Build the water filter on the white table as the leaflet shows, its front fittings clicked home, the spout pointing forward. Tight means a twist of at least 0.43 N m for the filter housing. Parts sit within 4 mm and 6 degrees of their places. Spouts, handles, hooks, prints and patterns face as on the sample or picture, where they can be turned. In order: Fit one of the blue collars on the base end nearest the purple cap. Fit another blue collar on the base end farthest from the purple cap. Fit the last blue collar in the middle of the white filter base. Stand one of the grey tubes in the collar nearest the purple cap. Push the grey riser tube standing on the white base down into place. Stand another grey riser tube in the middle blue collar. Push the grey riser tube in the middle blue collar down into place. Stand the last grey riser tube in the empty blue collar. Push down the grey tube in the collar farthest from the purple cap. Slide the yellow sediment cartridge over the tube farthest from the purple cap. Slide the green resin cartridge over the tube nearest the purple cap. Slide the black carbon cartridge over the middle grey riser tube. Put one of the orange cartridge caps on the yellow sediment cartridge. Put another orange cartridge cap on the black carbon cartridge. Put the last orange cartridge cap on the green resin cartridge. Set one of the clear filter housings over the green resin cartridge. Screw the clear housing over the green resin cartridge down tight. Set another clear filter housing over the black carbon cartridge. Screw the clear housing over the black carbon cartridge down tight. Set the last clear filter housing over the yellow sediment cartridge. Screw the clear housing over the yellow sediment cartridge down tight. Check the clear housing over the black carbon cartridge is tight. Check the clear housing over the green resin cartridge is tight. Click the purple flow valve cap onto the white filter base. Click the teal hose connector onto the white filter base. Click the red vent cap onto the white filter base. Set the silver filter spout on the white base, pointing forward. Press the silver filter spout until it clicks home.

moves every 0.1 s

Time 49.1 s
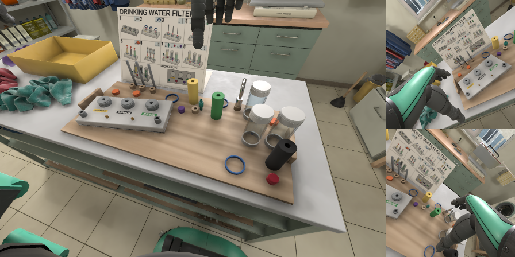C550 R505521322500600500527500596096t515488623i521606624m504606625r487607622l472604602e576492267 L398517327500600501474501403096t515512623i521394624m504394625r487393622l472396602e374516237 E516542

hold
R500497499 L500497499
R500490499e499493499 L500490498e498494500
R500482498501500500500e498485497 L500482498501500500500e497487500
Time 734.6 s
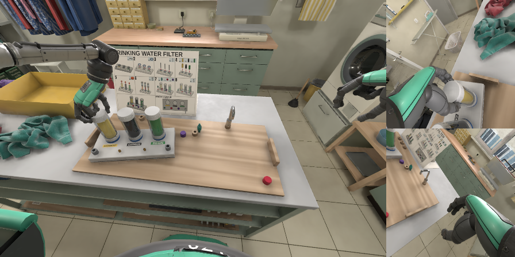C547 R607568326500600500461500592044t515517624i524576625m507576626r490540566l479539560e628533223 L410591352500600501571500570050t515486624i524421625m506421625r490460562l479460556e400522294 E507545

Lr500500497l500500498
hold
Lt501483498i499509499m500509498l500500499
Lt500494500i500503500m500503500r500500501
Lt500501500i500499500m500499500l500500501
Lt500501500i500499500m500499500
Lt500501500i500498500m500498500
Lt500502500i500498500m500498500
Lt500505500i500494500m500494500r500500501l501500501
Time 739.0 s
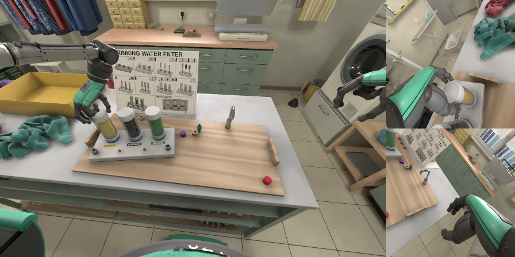C547 R607568326500600500461500592044t515517624i524576625m507576626r490540566l479539560e628533223 L410591352500600501571500570058t515490624i524417625m506417625r490460565l479461559e400522294 E507545

Lt500495500i500505500m500505500
Lt500496500i500505500m500505500
Lt500501500i500505500m500505500
Lt500496500i499502500m500502500
Lt501487499i499505500m500505499r500499498l500500498
Lt501478497i499508499m500508498r500500497
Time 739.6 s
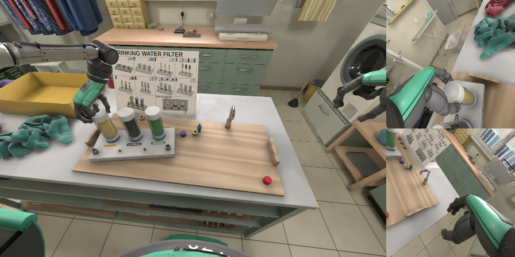C547 R607568326500600500461500592044t515517624i524576625m507576626r490540566l479539560e628533223 L410591352500600501571499570052t515487624i524421626m506421626r490460564l478461559e400522294 E507545

Lt501477496i499510498m500510497l501500497
Lt501477496i499512498m500512497r500500497
Lr500500497l501499498
Ll501499498
Lr500500497l500500498
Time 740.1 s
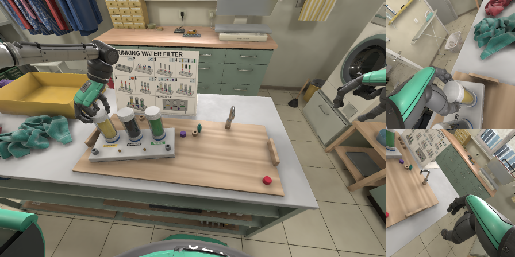C547 R607568326500600500461500592044t515517624i524576625m507576626r490540566l479539560e628533223 L410591352500600501571500570050t515486624i524421625m506421625r490460560l479460555e400522294 E507545

Lt501477496l500500498
Lt501483498i499509499m500509498
Lt500494500i500503500m500503500r500500501l501500500
Lt500501500i500499500m500499500l501500501
Lt500501500i500499500
Lt500501500i500498500m500498500l500500501
Lt500502500i500498500m500498500
Lt500505500i500494500m500494500r500500501l500500501
Lr500500503l500500502
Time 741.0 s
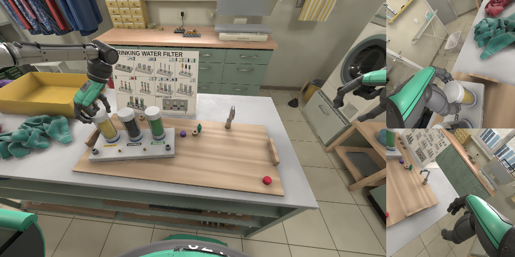C547 R607568326500600500461500592044t515517624i524576625m507576626r490540566l479539560e628533223 L410591352500600501571500570058t515490625i524417625m506417626r490460560l479460555e400522294 E507545

Lt500503500i499496500r500499503
Lr500499503l500500502
Lr500500502l500500502
Lt500499500r500500502
Lt500497500i500503500m500503500r500500502l500501502
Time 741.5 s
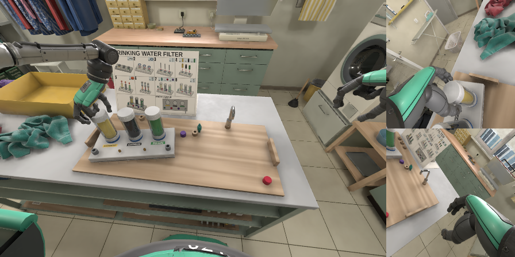C547 R607568326500600500461500592044t515517624i524576625m507576626r490540566l479539560e628533223 L410591352500600501571500570065t515493625i524414625m506413626r491460565l478460558e400522294 E507545

Lt500495500i500505500m500505500
Lm500505500
Lt500496500i500505500m500505500
Lt500496500i500505500m500505500
Lt500496500i500505500m500505500
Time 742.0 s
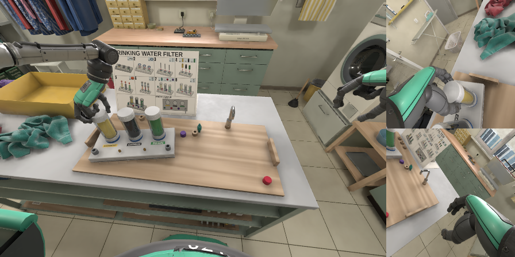C547 R607568326500600500461500592044t515517624i524576625m507576626r490540566l479539560e628533223 L410591352500600501571500570053t515489625i524421626m506421626r491460566l478461559e400522294 E507545

Lt500497500i500501500m500502499
Lt500489499i500505500m500505499r499500498l501500498
Lt501480497i499508499m500509497r500500497
Lt501478496i499510498m500510497l501499497
Lt501477496i499512498m500512497r500500497
Lm500512497r500500497l501500497
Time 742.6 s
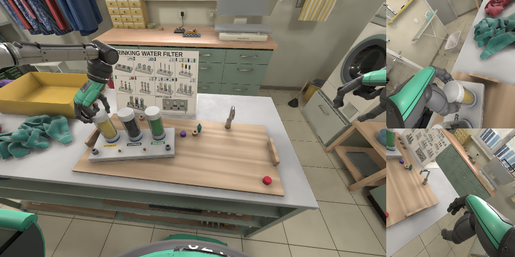C547 R607568326500600500461500592044t515517624i524576625m507576626r490540566l479539560e628533223 L410591352500600501571500570050t515486624i524421625m506421625r490460563l479460557e400522294 E507545

Ll500500498
Lr500500497l500500498
Ll500500498
Lt501483498i499509499m500509498
Lt500494500i500503500m500503500r500500501l501500500
Lt500501500i500499500m500499500l500500501
Lt500501500i500499500m500499500
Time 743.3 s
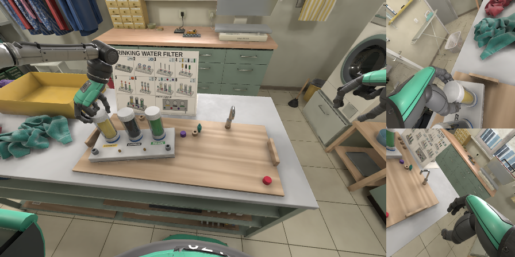C547 R607568326500600500461500592044t515517624i524576625m507576626r490540566l479539560e628533223 L410591352500600501571499570053t515488625i524420625m506420625r491460560l479460554e400522294 E507545

Lt500501500i500498500m500498500l500500501
Lt500502500i500498500m500498500
Lt500505500i500494500m500494500r500500501l500500501
Lm500495500r500500502l500500502
Lt500503500r499499503l500500504
Lr499499503
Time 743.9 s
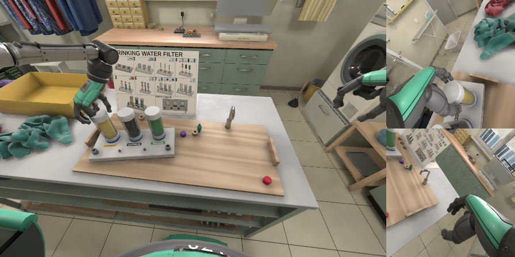C547 R607568326500600500461500592044t515517624i524576625m507576626r490540566l479539560e628533223 L410591352500600501571500570064t515493625i524414625m506414625r490460562l479461557e400522294 E507545

Li499500500r500500502l500500502
Lt500499500r500500502l500500501
Lt500497500i500503500m500503500r500501502
Lt500495500i500505500m500505500l501500501
Li500505500
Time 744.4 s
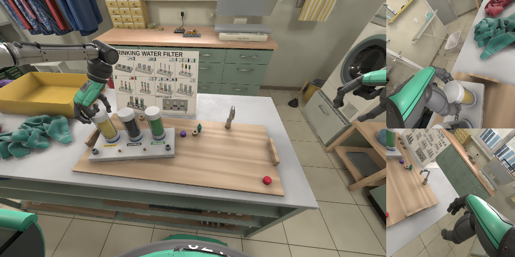C547 R607568326500600500461500592044t515517624i524576625m507576626r490540566l479539560e628533223 L410591352500600501571500570058t515490625i524417625m506417625r490460566l479461559e400522294 E507545

Lt500496500i500505500m500505500
Lt500496500i500505500m500505500
Lt500496500i500505500m500505500
Li500502500m500502500
Lt501488499i499505500m500505499r500499498l500500498
Lt501479497i499509499m500509498r500500497
Lt501478496i499510498m500510497l501500497
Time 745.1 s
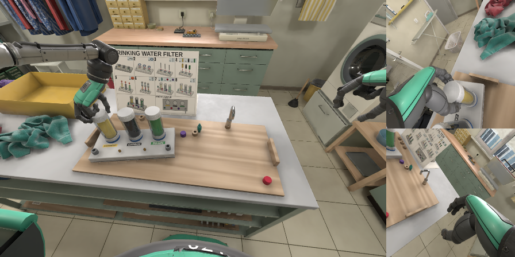C547 R607568326500600500461500592044t515517624i524576625m507576626r490540566l479539560e628533223 L410591352500600501571500570051t515487625i524421626m506421626r490460564l479460558e400522294 E507545

Lt501477496i499512498m500512497r500500497
Li499513498r500500497l501500498
Ll500500498
Lr500500497l500500498
hold
Lt501483498i499509499m500509498l500500499
Lt500494500i500503500m500503500r500500501
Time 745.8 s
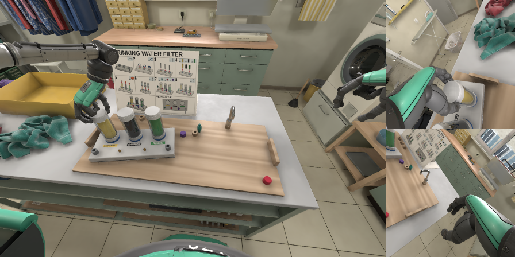C547 R607568326500600500461500592044t515517624i524576625m507576626r490540566l479539560e628533223 L410591352500600501571500570052t515488625i524421625m506421626r490460560l479460554e400522294 E507545

Lt500501500i500499500m500499500l500500501
Lt500501500i500499500m500499500
Lt500501500i500498500m500498500
Lt500502500i500498500m500498500
Lt500505500i500494500m500494500r500500501l501500501
Lr500500502l500500502
Lt500502500l500500503
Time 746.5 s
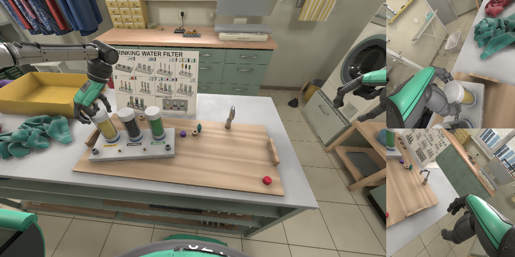C547 R607568326500600500461500592044t515517624i524576625m507576626r490540566l479539560e628533223 L410591352500600501571500570064t515493625i524414625m506414626r490460562l479460556e400522294 E507545

Li499499500r500500502l500500503
Lr500500502
Lr500500502
Lt500498500i500503500m501503500r500500503l500500501
Lt500496500i500505500m501505500
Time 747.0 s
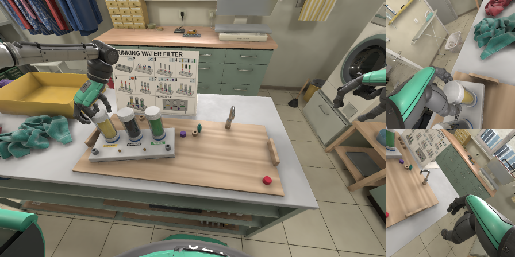C547 R607568326500600500461500592044t515517624i524576625m507576626r490540566l479539560e628533223 L410591352500600501571500570062t515492625i524415625m506415626r490460566l478461559e400522294 E507545

Lt500496500i500505500m500505500
Lt500496500i500505500m500505500
Lt500496500i500505500m500505500
Lt500496500i500505500m500505500
Li500502500m500502499r500499499
Lt501488498i499505499m500505498r500500498l501500498
Lt501479497i499509499m500509497r500500497
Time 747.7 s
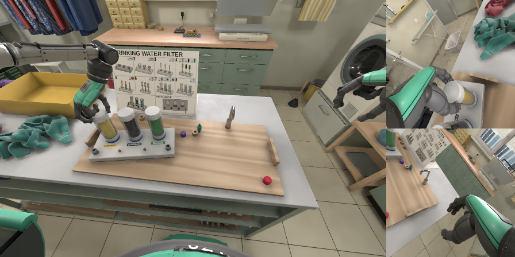C547 R607568326500600500461500592044t515517624i524576625m507576626r490540566l479539560e628533223 L410591352500600501571500570053t515488625i524421625m506420625r490460566l479461559e400522294 E507545

Lt501478497i499510499m500510498r500500497l501500497
Lt501477496i499512498m500512497r500500497
Lr500500497l500500498
Lr500500497l500500498
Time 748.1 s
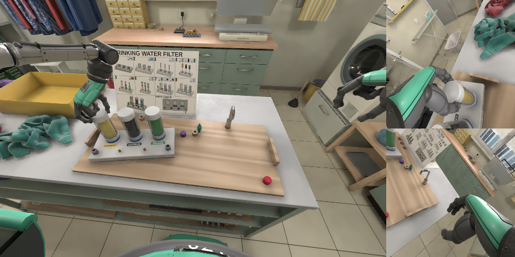C547 R607568326500600500461500592044t515517624i524576625m507576626r490540566l479539560e628533223 L410591352500600501571500570050t515487624i524421625m506421625r491460562l479460556e400522294 E507545

Lr500500497l500500498
hold
Lt501483498i499509499m500509498r500500498l500500499
Lt500494500i500503500m500503500r500500501
Lt500501500i500499500m500499500l500500501
Lt500501500i500499500m500499500
Lt500501500i500498500m500498500
Lt500502500i500498500m500498500
Lt500505500i500494500m500494500r500500501l500500501
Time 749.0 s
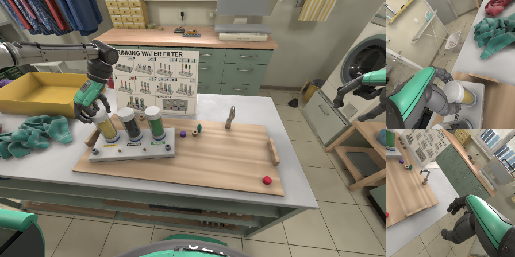C547 R607568326500600500461500592044t515517624i524576625m507576626r490540566l479539560e628533223 L410591352500600501571500570056t515489625i524419625m506418625r491460561l479460555e400522294 E507545

Lt500504500m500495500r500500502l500500502
Lr499499504l500500503
Ll500500502
Lr500500502l500500502
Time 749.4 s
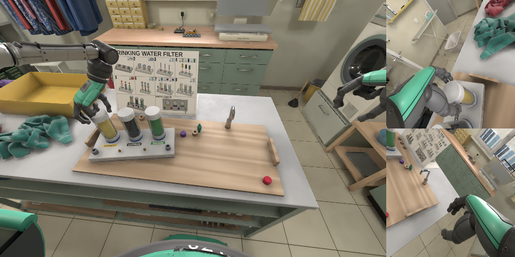C547 R607568326500600500461500592044t515517624i524576625m507576626r490540566l479539560e628533223 L410591352500600501571500570064t515493625i524414625m506414625r490460564l478460557e400522294 E507545

Lr500500502
Lt500497500i500503500m500503500l501501502
Lt500495500i500505500m500505500
Li500505500m500505500
Lt500496500i500505500m500505500
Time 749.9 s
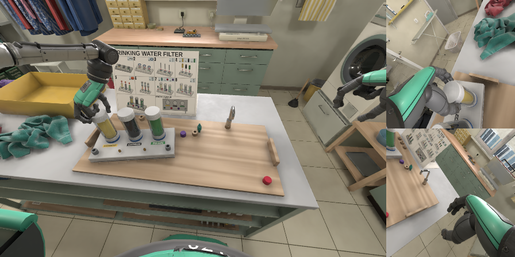C547 R607568326500600500461500592044t515517624i524576625m507576626r490540566l479539560e628533223 L410591352500600501571500570055t515489625i524419625m506419625r490460566l479461560e400522294 E507545

Lt500496500i500505500m500505500
Lt500496500i500505500m500505500
Lt500497500i499502500m500502500
Lt501488499i499505500m500505499r500500498l500499498
Lt501480497i499508499m500508498r500500497l501500497
Lt501478496i499510498m500510497l501500497
Lt501477496i499512498m500512497r500500497l501500497
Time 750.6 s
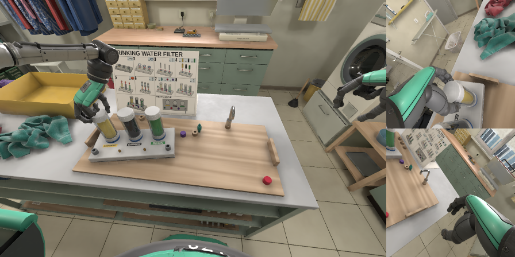C547 R607568326500600500461500592044t515517624i524576625m507576626r490540566l479539560e628533223 L410591352500600501571500570051t515486624i524421625m506421625r490460563l479461557e400522294 E507545

Li499513498r500500497
Lm500512497l500500498
Lr500500497l500500498
hold
Lt501483498i499509499m500509498
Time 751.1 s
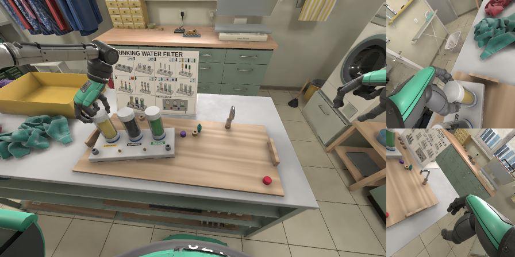C547 R607568326500600500461500592044t515517624i524576625m507576626r490540566l479539560e628533223 L410591352500600501571500570051t515487624i524421625m506421625r490460559l479461554e400522294 E507545

Lt500494500i500503500m500503500r500500501
Lt500501500i500499500m500499500l500500501
Lt500501500i500499500m500499500
Lt500501500i500498500m500498500
Lt500502500i500498500m500498500
Lt500505500i500494500m500494500r500500501l500500501
Lr500500502l500500502
Lt500502500i499496500l500500504
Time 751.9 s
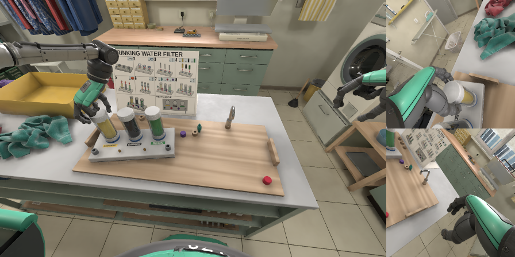C547 R607568326500600500461500592044t515517624i524576625m507576626r490540566l479539560e628533223 L410591352500600501571500570063t515493625i525415625m506415625r490460561l478461555e400522294 E507545

Lm500499500r500500502
Lr500500502
Lr500500502l501500502
Lt500498500i500503500m500503500r500499503
Lt500496500i500505500m500505500
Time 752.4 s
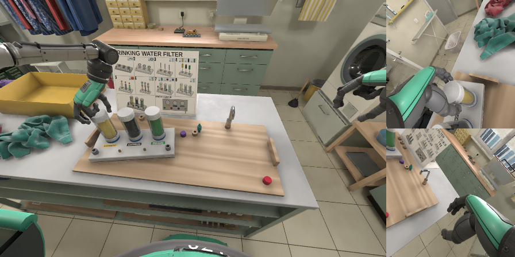C547 R607568326500600500461500592044t515517624i524576625m507576626r490540566l479539560e628533223 L410591352500600501571500570063t515492625i524414625m506414625r491460565l479461559e400522294 E507545

Lt500496500i500505500m500505500
Lt500496500i500505500m500505500
Lt500496500i500505500m500505500
Lt500496500i500505500m500505500
Li500502500m500502500
Lt501488499i499505500m500505499r499500498l500500498
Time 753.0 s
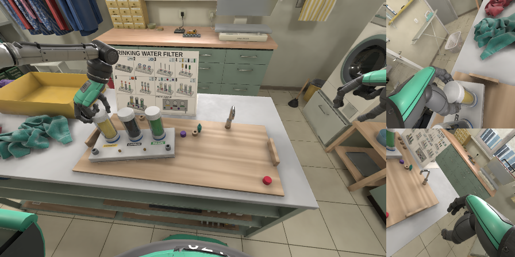C547 R607568326500600500461500592044t515517624i524576625m507576626r490540566l479539560e628533223 L410591352500600501571500570053t515489625i524421626m506421626r491459566l479461560e400522294 E507545

Lt501479497i499509499m500509497r499500497l500500497
Lt501478496m500510497
Lt501477496i499512498m500512497r500500497l501500497
Lr500500497
Ll501499498
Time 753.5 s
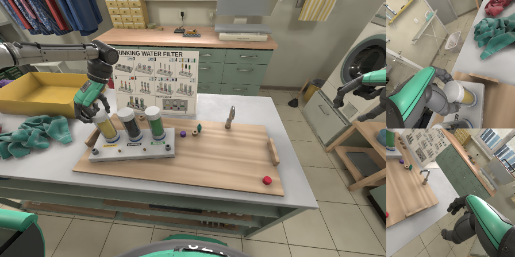C547 R607568326500600500461500592044t515517624i524576625m507576626r490540566l479539560e628533223 L410591352500600501571500570050t515486624i524421625m506421625r490460562l479461556e400522294 E507545

Li499512498r500500497l500500498
hold
Lt501483498i499509499m500509498l500500499
Lt500494500i500503500m500503500r500500501
Lt500501500i500499500m500499500l500500501
Lt500501500i500499500m500499500
Lt500501500i500498500m500498500
Lt500502500i500498500m500498500
Lt500505500i500494500m500494500r500500501l501500501
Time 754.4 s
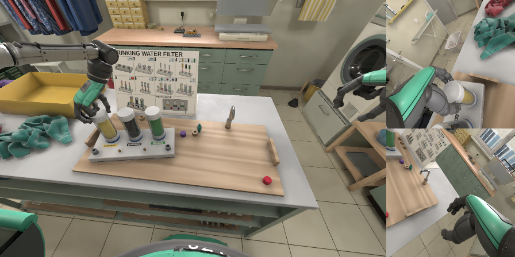C547 R607568326500600500461500592044t515517624i524576625m507576626r490540566l479539560e628533223 L410591352500600501571500570056t515489625i524419626m506419626r490460561l478460555e400522294 E507545

Lr500500502l501500502
Lt500502500r500499503l501500503
Lm500499500r500499503l500500503
Lr500500502
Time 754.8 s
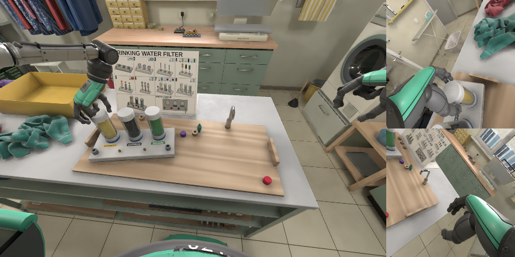C547 R607568326500600500461500592044t515517624i524576625m507576626r490540566l479539560e628533223 L410591352500600501571500570064t515493625i524414626m506414626r490459563l479461558e400522294 E507545

Lr500500502l500500502
Lt500498500i500502500m500503500r500501502
Lt500496500i500505500m500505500
Lt500496500m500505500r500500501
Lt500496500i500505500m500505500
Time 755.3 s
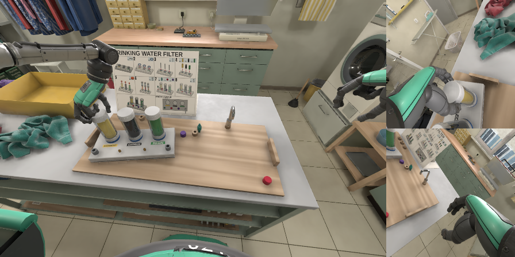C547 R607568326500600500461500592044t515517624i524576625m507576626r490540566l479539560e628533223 L410591352500600501571500570055t515489625i524419626m506419626r490460566l479461560e400522294 E507545

Lt500496500i500505500m500505500
Lt500496500i500505500m500505500
Lt500500499i499501500m500501500
Lt500492499i499504499m500504498r500500499l500500499
Lt501483498i499507499m500508498r500500497l500500497
Lt501477497i499510498m500511497l501500497
Li499510499r500500497
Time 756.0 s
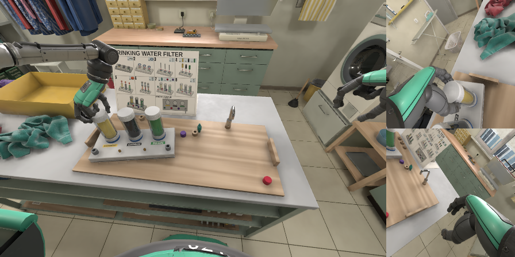C547 R607568326500600500461500592044t515517624i524576625m507576626r490540566l479539560e628533223 L410591352500600501571500570051t515487624i524421625m506421625r490460564l479461557e400522294 E507545

Lt501478496i499512498m500512497r500500497l501499498
Ll500500498
Lr500500497l500500498
Lr500500497l500500498
Lt501483498i499509499m500509498r500500498
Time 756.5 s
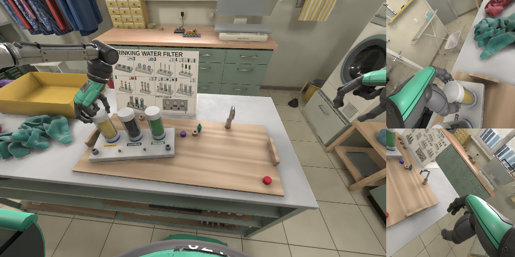C547 R607568326500600500461500592044t515517624i524576625m507576626r490540566l479539560e628533223 L410591352500600501571500570051t515487624i524422625m506421625r490460559l479460554e400522294 E507545

Lt500494500i500503500m500503500r500500501l500500501
Lt500501500i500499500m500499500
Lt500501500i500499500m500499500
Lt500501500i500498500m500498500
Lt500502500i500498500m500498500
Lt500505500i500494500m500494500r500500501l500500501
Lm500495500r500500502l500500502
Lt500502500i499496500l501501503
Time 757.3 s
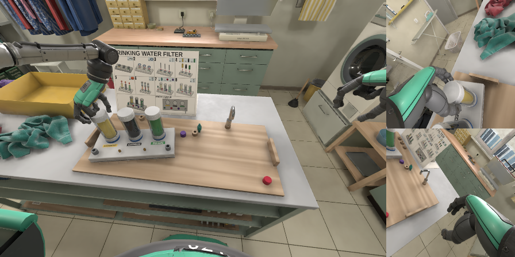C547 R607568326500600500461500592044t515517624i524576625m507576626r490540566l479539560e628533223 L410591352500600501571500570063t515493624i524415625m506415625r491460562l478460556e400522294 E507545

Lr500500502
Lr500500502l500500502
Lr500500502
Lt500497500i500503500m500503500r499500502l500500501
Lt500495500i500505500m500505500
Lt500495500i500505500m500505500r500500501
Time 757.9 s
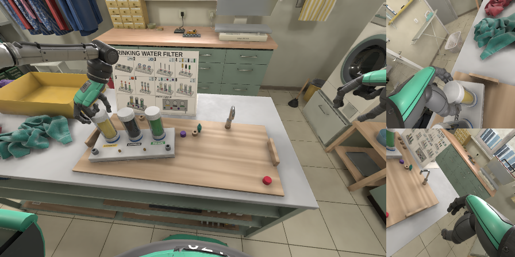C547 R607568326500600500461500592044t515517624i524576625m507576626r490540566l479539560e628533223 L410591352500600501571500570059t515490624i524416625m506416625r490460565l479461559e400522294 E507545

Lt500495500i500505500m500505500
Lt500496500i500505500m500505500
Lt500501500i500505500m500505500
Lt500495500i500502500m500502499
Lt501486499i500505500m500505499r500499498l500500498
Lt501477497i499508499m500508498r500500497l501500497
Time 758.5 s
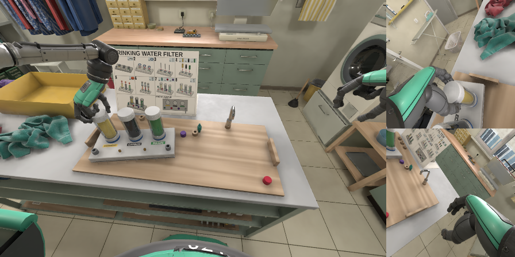C547 R607568326500600500461500592044t515517624i524576625m507576626r490540566l479539560e628533223 L410591352500600501571499570052t515488625i524421625m506421625r490460566l479461559e400522294 E507545

Lt501477497i499509499m500509498
Lt501477496i499512498m500512497r500500497l501499497
Lr500500497
Ll500500498
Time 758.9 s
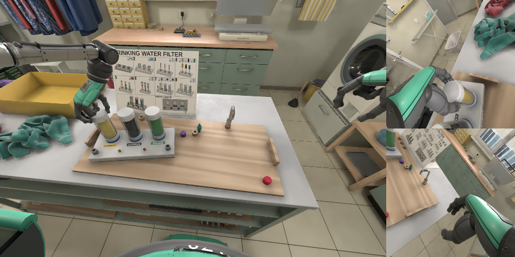C547 R607568326500600500461500592044t515517624i524576625m507576626r490540566l479539560e628533223 L410591352500600501571499570050t515486625i524421625m506421625r491460561l479460555e400522294 E507545

Lr500500497l500500498
hold
Lt501483497i499509499m500509498
Lt500494500i500503500m500503500r500500501
Lt500501500i500499500m500499500l500500501
Lt500501500
Lt500501500i500498500m500498500
Lt500502500i500498500m500498500
Lt500505500i500494500m500494500r500500501l500500501
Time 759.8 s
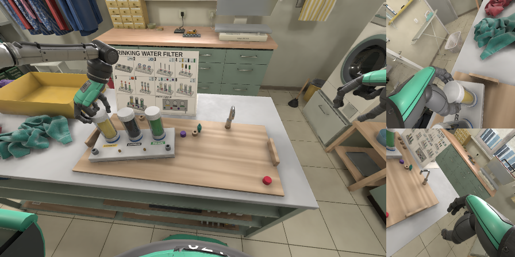C547 R607568326500600500461500592044t515517624i524576625m507576626r490540566l479539560e628533223 L410591352500600501571500570056t515490625i524418625m506418625r491460560l479460554e400522294 E507545

Lr500500502l500500502
Lt500502500l500500503
Lm500499500r500500502l500500503
Li499500500r500500502
Ll500500502
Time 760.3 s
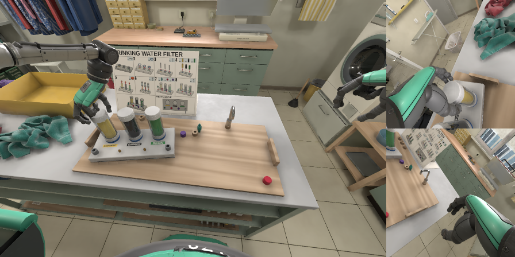C547 R607568326500600500461500592044t515517624i524576625m507576626r490540566l479539560e628533223 L410591352500600501571500570064t515493625i524414625m506414625r491460563l478460558e400522294 E507545

Lt500498500i500503500m500503500r499500503l500501502
Lt500496500i500505500m500505500
Lt500496500i500505500m500505500
Lt500496500i500505500m500505500
Lt500496500i500505500m500505500l501500500
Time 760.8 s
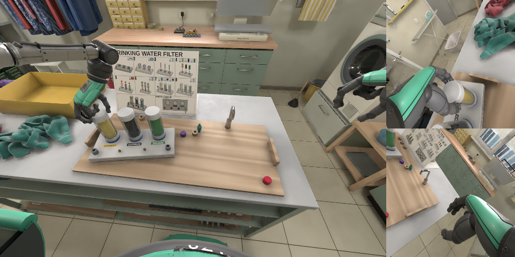C547 R607568326500600500461500592044t515517624i524576625m507576626r490540566l479539560e628533223 L410591352500600501571500570053t515489625i524420625m506420626r490460566l479461560e400522294 E507545

Lt500496500i500505500m500505500
Li500502500m500502500
Lt501488499i499505500m500505499r500499498l500499498
Lt501479497i499509499m500509498r500500497l501500497
Lt501478496i499510498m500510497
Lt501477496i499512498m500512497r500500497l501500497
Li499513498r500500497
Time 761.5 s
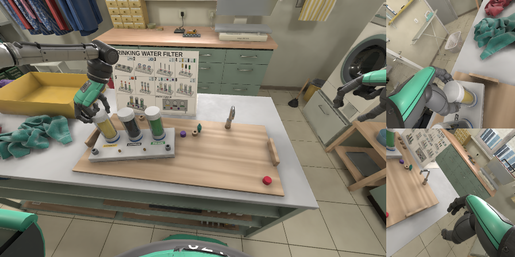C547 R607568326500600500461500592044t515517624i524576625m507576626r490540566l479539560e628533223 L410591352500600501571500570050t515486624i524421625m506421625r490460563l479461557e400522294 E507545

Lm500512497l500500498
Lr500500497l500500498
hold
Lt501483498i499509499m500509498
Lt500494500i500503500m500503500r500500501
Lt500501500i500499500m500499500l500500501
Lt500501500i500499500m500499500
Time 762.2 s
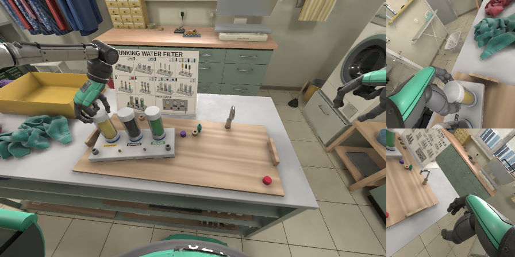C547 R607568326500600500461500592044t515517624i524576625m507576626r490540566l479539560e628533223 L410591352500600501571500570053t515488625i524420625m506420626r490460560l478461554e400522294 E507545

Lt500501500i500498500m500498500
Lt500502500i500498500m500498500
Lt500505500i500494500m500494500r500500501l501500501
Lr500500503l500500502
Lt500502500r500499503l500500503
Li499499500r500499503
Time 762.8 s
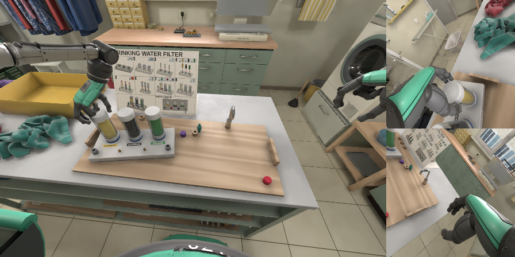C547 R607568326500600500461500592044t515517624i524576625m507576626r490540566l479539560e628533223 L410591352500600501571500570064t515493625i524414625m506414626r490460563l478461556e400522294 E507545

Lr500500502
Lr500500502l501500502
Lt500498500i500503500m500503500r500500502
Lt500496500i500505500m500505500
hold
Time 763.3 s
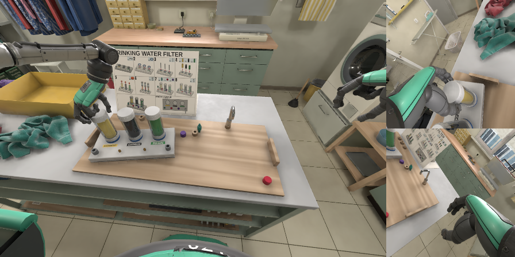C547 R607568326500600500461500592044t515517624i524576625m507576626r490540566l479539560e628533223 L410591352500600501571500570058t515490625i524417625m506417626r490460566l479461559e400522294 E507545

Lt500496500i500505500m500505500
Lt500496500i500505500m500505500
Lt500496500i500505500m500505500
Lt500497500i500501500m500502500
Lt501489499i500505500m500505499r500500498l500500498
Lt501480497i499509499m500509497r500500497
Lt501478496i499510498m500510497l501500497
